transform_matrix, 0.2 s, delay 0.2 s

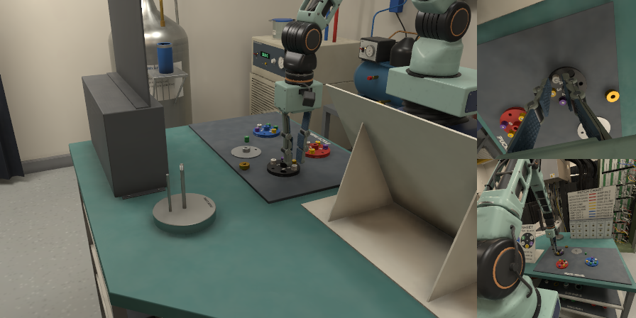R 541 59 56, 0 -1 -100, 100 -5 0, 23. Base. Camera 1083 847 470, -40 -82 -41, -90 44 0
matrix: 0.046 0.999 0.002 0.541 0.999 -0.046 -0.008 0.059 -0.008 0.003 -1.000 0.056; gripper: 0.023
base: 0.000 0.000 0.000

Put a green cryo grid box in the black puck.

matrix: 0.198 0.980 0.003 0.544 0.980 -0.198 -0.011 -0.024 -0.010 0.005 -1.000 0.075; gripper: 0.029
